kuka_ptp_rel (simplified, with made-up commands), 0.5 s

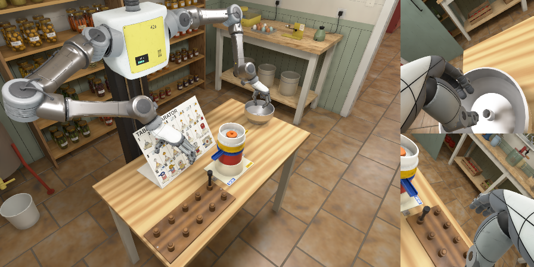R joints 53 76 -77 133 34 -50 64, 547 -232 282, 0 0 -100, 91 42 0, 104, tips 8 -21 127, 25 124 128, 7 125 128, -11 126 124. L joints 14 87 -73 107 -6 -34 115, 448 542 102, 0 0 -100, -94 -34 0, 32, tips 15 -26 134, 26 -75 135, 7 -74 135, -11 -43 71. Torso joints 873. Base. Camera 1123 -688 971, -54 56 -63, 72 69 -1

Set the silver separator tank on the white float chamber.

L: PTP_REL {A1 -1.99, A2 -5.07, A3 1.16, A4 -5.65, A5 -2.76, A6 1.03, A7 0.47}
L: GRIP(31.7)
